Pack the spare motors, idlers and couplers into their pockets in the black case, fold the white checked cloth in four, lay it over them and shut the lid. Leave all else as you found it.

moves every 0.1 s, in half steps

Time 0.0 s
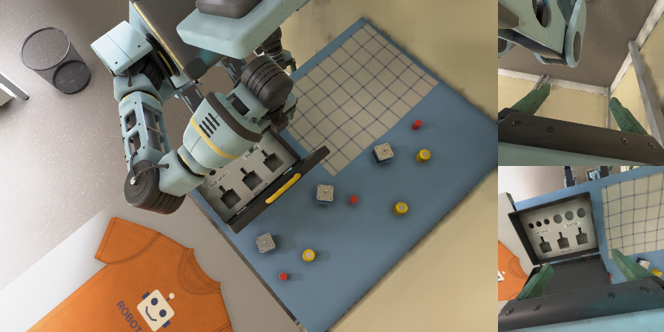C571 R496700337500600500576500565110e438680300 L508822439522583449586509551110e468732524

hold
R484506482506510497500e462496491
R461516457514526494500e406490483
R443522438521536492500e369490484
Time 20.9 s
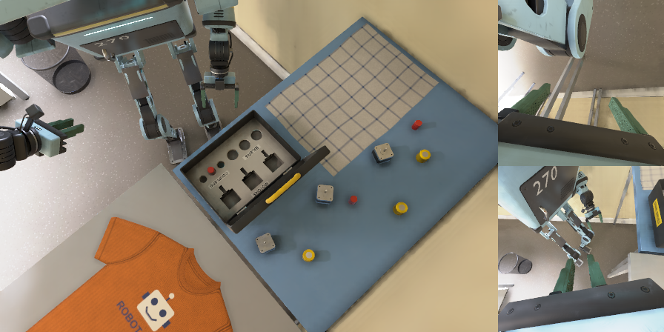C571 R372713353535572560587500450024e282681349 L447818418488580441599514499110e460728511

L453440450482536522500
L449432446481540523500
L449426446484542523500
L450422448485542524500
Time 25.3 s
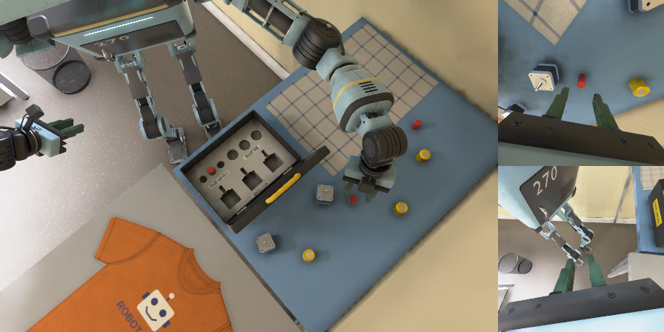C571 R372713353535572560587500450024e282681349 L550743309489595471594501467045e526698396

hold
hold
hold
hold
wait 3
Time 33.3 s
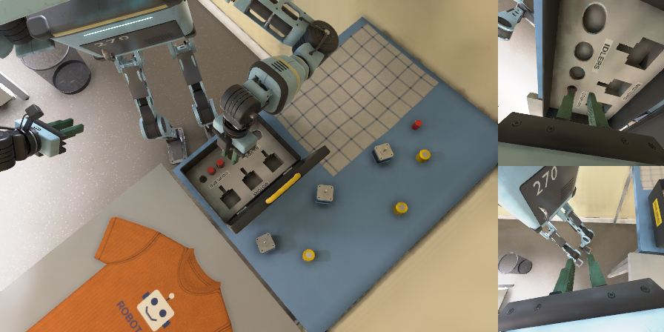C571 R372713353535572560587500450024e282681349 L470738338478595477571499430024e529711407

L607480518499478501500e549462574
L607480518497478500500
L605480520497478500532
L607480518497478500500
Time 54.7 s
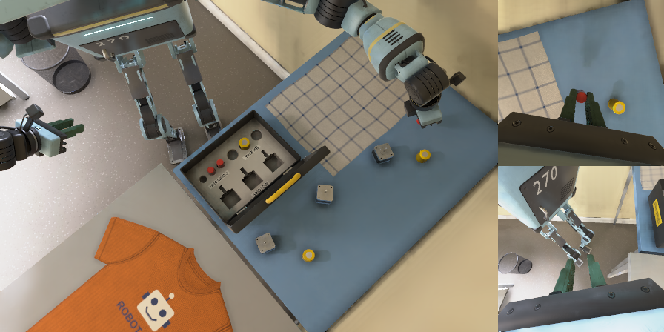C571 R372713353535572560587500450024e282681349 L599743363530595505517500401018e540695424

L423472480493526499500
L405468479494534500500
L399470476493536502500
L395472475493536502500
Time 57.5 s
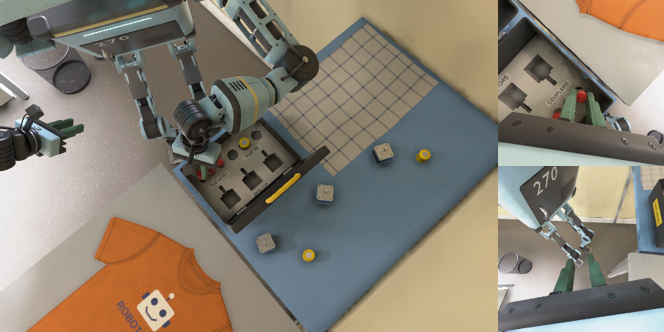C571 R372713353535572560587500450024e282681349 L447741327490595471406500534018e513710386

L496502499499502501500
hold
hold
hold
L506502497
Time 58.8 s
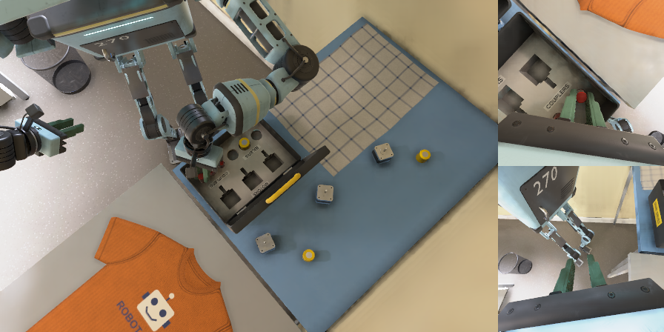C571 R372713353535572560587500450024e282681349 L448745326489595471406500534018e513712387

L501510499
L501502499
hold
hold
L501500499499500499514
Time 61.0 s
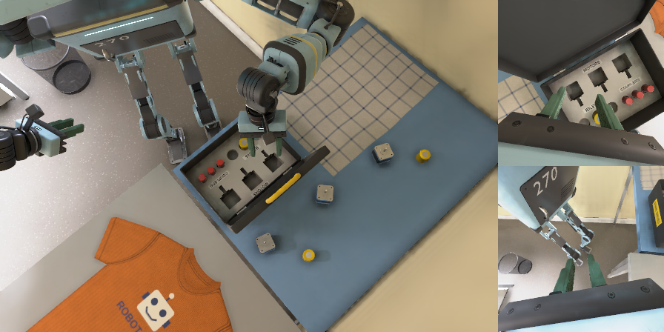C571 R372713353535572560587500450024e282681349 L495728337505594466400506502056e537699415

L603480523496480496500
L603482523496478496500
L602486520497476497500
L601492513496472496500
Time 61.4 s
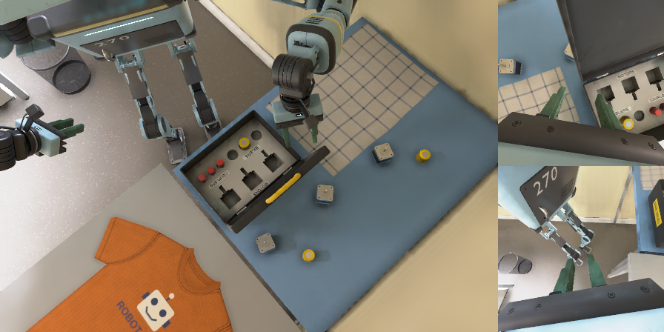C571 R372713353535572560587500450024e282681349 L515725341512593465401508488056e542693429

L599502509496466496500
L599510503494462497500
L599518497494458497500
L597524493493456496500
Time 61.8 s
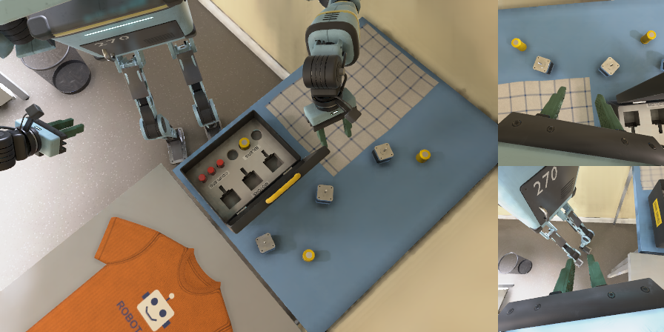C571 R372713353535572560587500450024e282681349 L540726343525591467410509458056e543692435

L595526493493454496500e500498500
L596526494493454496500e498502490
L597524493493454496500
L595526493493454496500
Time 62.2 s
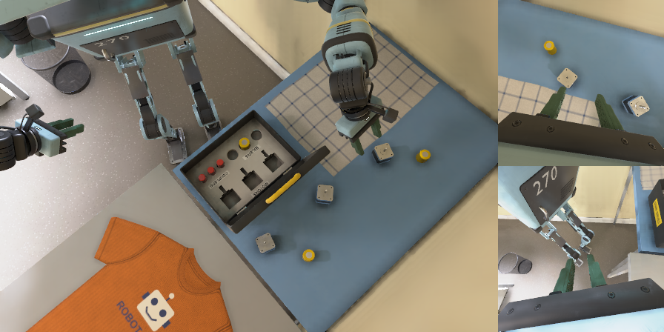C571 R372713353535572560587500450024e282681349 L562732341538589473430508429056e542693432

L595526493491454497500
L593526495491454497500
L593526495493454496500
L592524493493454496500
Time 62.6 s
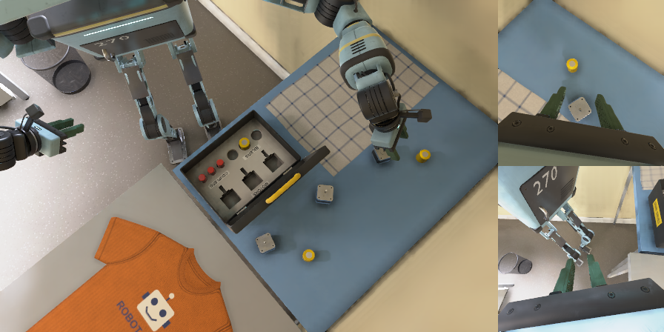C571 R372713353535572560587500450024e282681349 L583738340547587484460505408056e540697424

L588524495493456496500
L582522495493460496500
L559518495494470497500
L532514495497482497500
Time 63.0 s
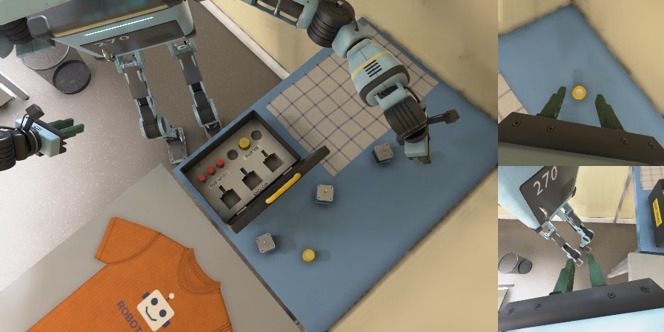C571 R372713353535572560587500450024e282681349 L599742340552585494487501401056e535698411

L514506497500492497500
hold
hold
hold
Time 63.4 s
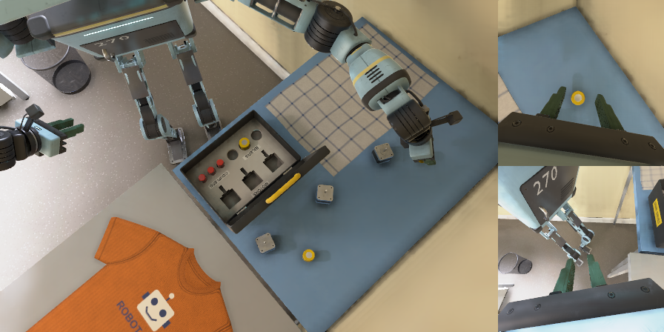C571 R372713353535572560587500450024e282681349 L602743339553585496492500400056e534697408

L501514501
L503526503
L501532501
L500532500
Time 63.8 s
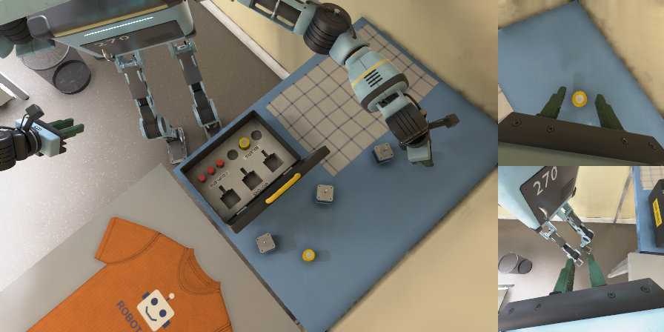C571 R372713353535572560587500450024e282681349 L603749340553585496492500400056e533699408

L499526501
L499516499
L499508499
hold
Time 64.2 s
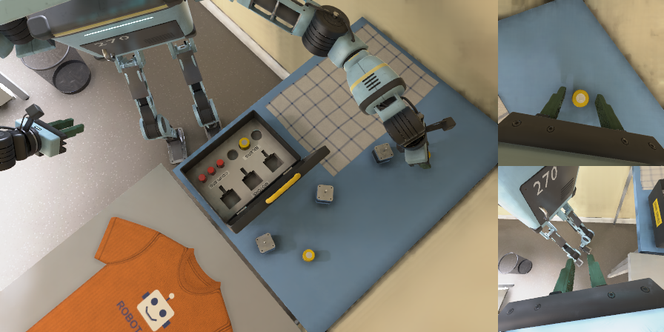C571 R372713353535572560587500450024e282681349 L602752340553585496492500400056e533701407

hold
L500500500500500500460
L500500500500500500460
L500500500500500500460
L500500500500500500460
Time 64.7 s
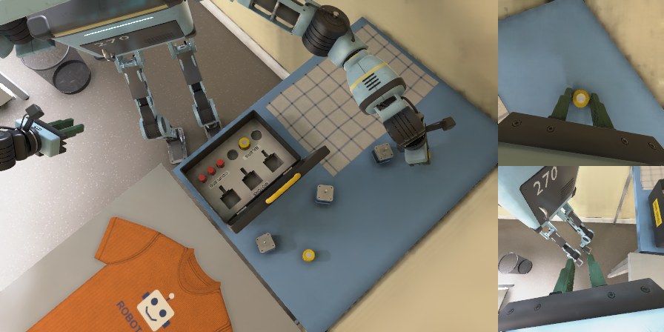C571 R372713353535572560587500450024e282681349 L602752340553585496492500400029e533701407

hold
hold
L500498500
L500488500
L500474500
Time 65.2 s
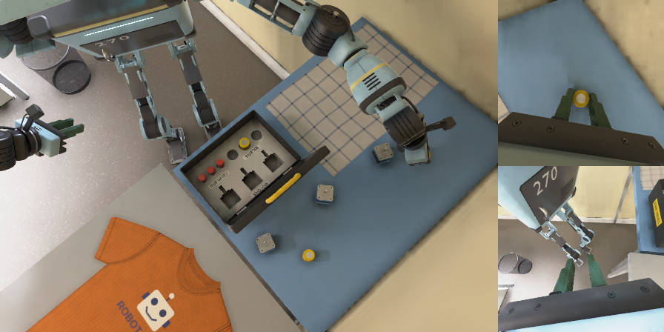C571 R372713353535572560587500450024e282681349 L602752340553585496492500400028e533701407

L500458500
L500448500
L500464500
L500488500
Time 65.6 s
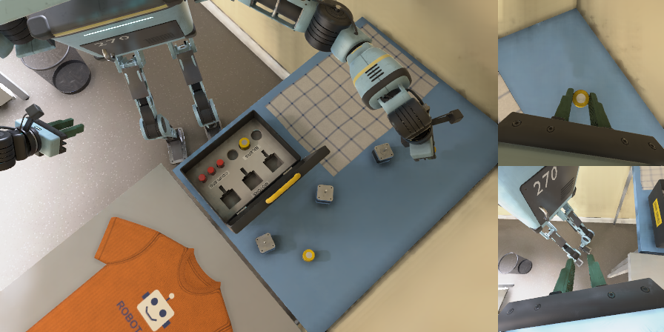C571 R372713353535572560587500450024e282681349 L602742340553585496492500400028e534697408

hold
hold
L493472502
L482446502499502501500
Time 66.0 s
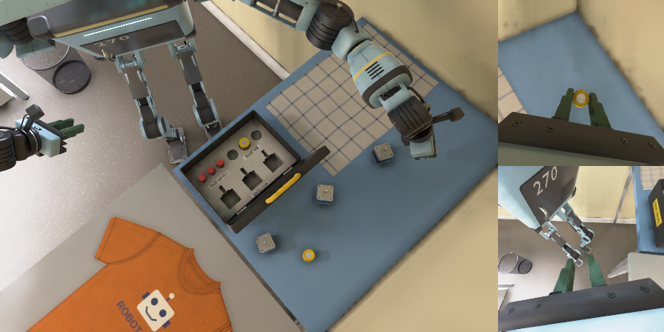C571 R372713353535572560587500450024e282681349 L602740340553585496492501400028e535697409

L455448507499506501500
L425464512499508501500e524494559
L408470515499510501500
L401468517500510503500
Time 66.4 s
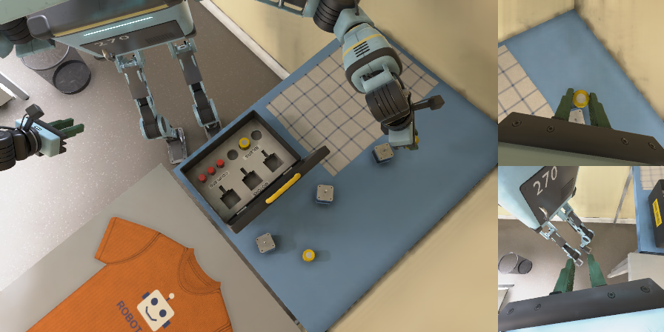C571 R372713353535572560587500450024e282681349 L584729342552585491485499401028e539695421

L400468518499510504500
L400468516499512504500
L400470516500512503500
L400470516500512503500
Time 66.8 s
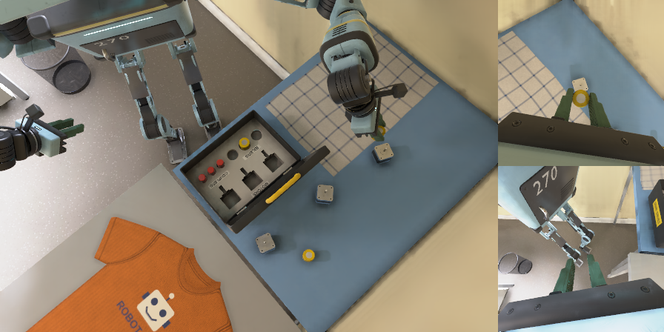C571 R372713353535572560587500450024e282681349 L565723346550585486477498403028e541694428

L398476511500514503500
L397484510500516503500
L397494504500520503500
L397504499500526500500
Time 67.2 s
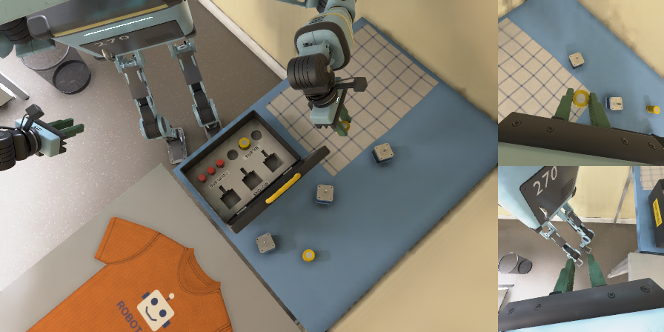C571 R372713353535572560587500450024e282681349 L540719348547586478463497407028e541694429

L395516494500530500500e495510485
L392524492500532500500e491514475
L394526490501532499500e488520466
L394526490501532499500
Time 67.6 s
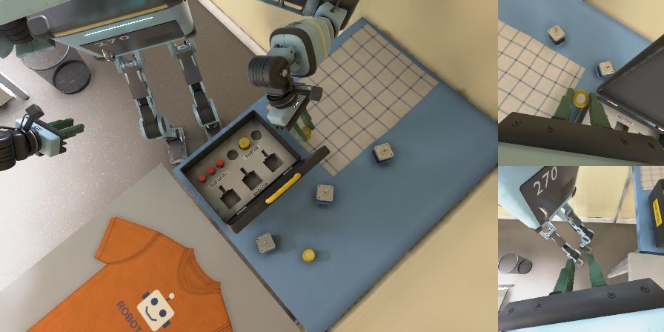C571 R372713353535572560587500450024e282681349 L516724346541585468442498419028e540697423

L394526490501534499500
L392528492501534499500
L395526492500534500500e475522454
L395526492500534500500e475510451
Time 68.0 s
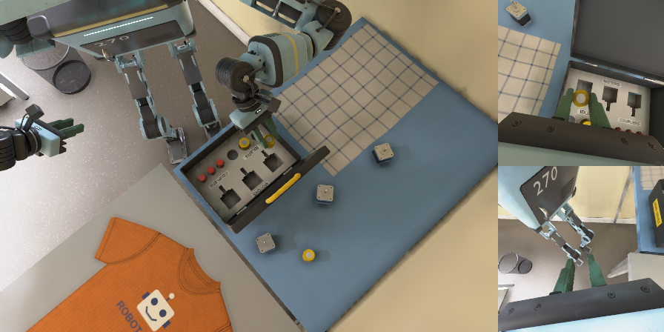C571 R372713353535572560587500450024e282681349 L493729344533585458423499437028e535703413

L394526493501534499500e470510444
L394526493501532499500
L413532493500526500500
L440540496500520500500
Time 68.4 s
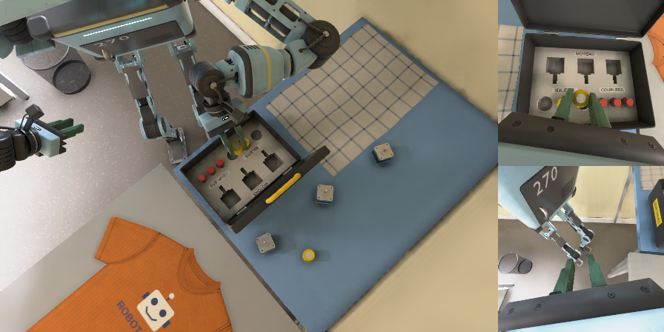C571 R372713353535572560587500450024e282681349 L472736343524585453411500455028e527707402

L467536500
L490524499500504500500
L499512499
hold
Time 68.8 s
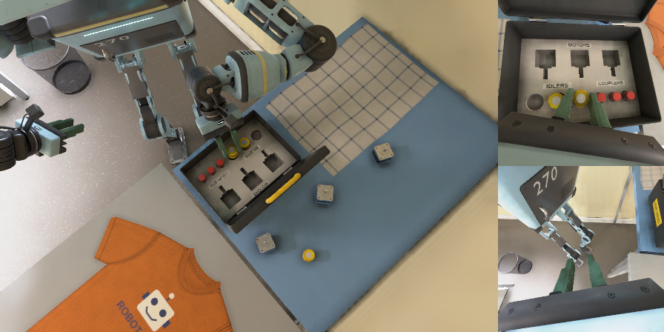C571 R372713353535572560587500450024e282681349 L470741343522585452409500458028e526710401

hold
L500504500
L500508500
L500510500
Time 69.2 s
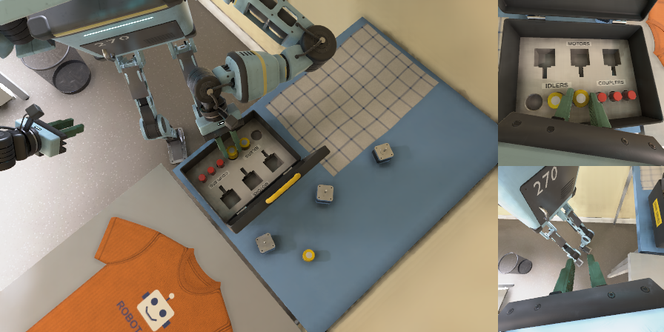C571 R372713353535572560587500450024e282681349 L469742343522585452409500458028e526711401

L500512500
L500512500
L500512500
L500514500
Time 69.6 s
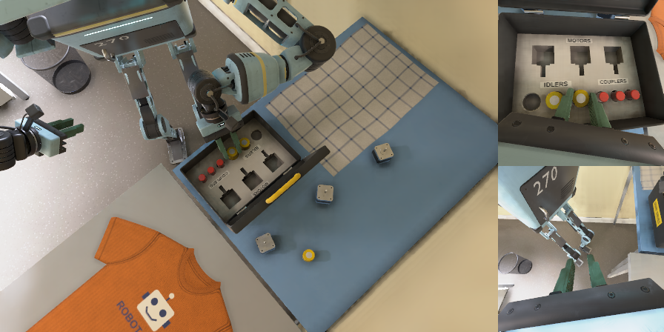C571 R372713353535572560587500450024e282681349 L469744343522585452409500458028e525712402

L500514500
L500510500
L500508500
hold
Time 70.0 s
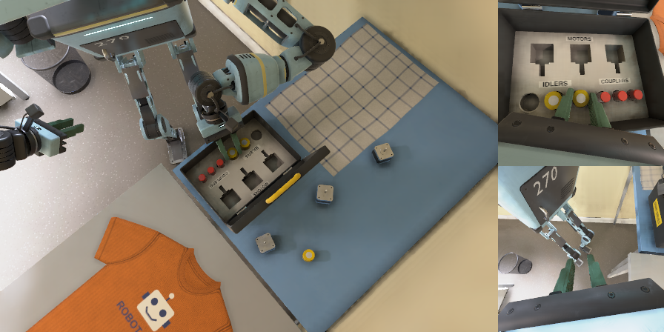C571 R372713353535572560587500450024e282681349 L469746343522585452409500458028e525712402

hold
L500508500500500500515
L500508500500500500508
hold
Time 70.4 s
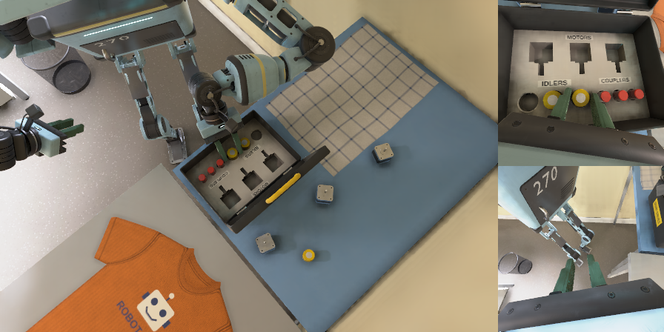C571 R372713353535572560587500450024e282681349 L469747343522585452409500458036e525713403

hold
hold
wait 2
L507472501
L518448501
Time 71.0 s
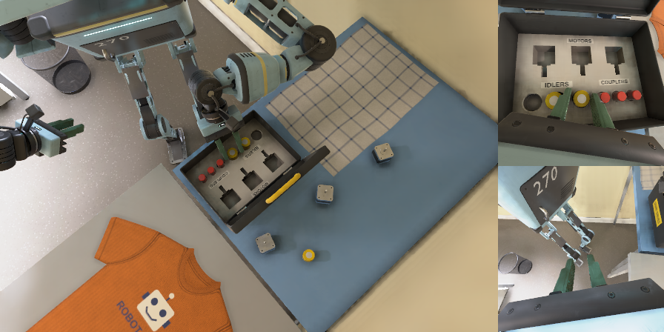C571 R372713353535572560587500450024e282681349 L470743343522585452409500458036e526712402

L550450503500500497500
L585466506501502493500
L603476507501502493500
L608478505501502493532
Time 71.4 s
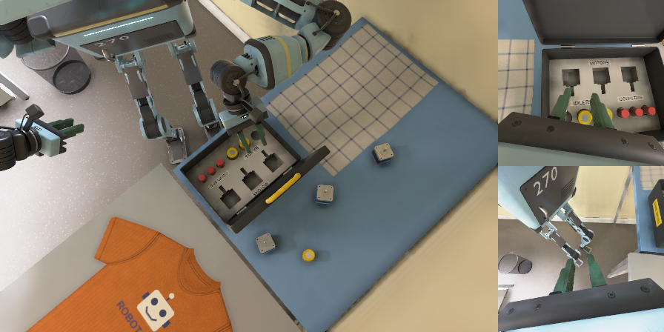C571 R372713353535572560587500450024e282681349 L489736344526584452409504459036e535703413

L608478505501502493500
L606478507500502494500
L606480507497504494500
L609484504494504492500
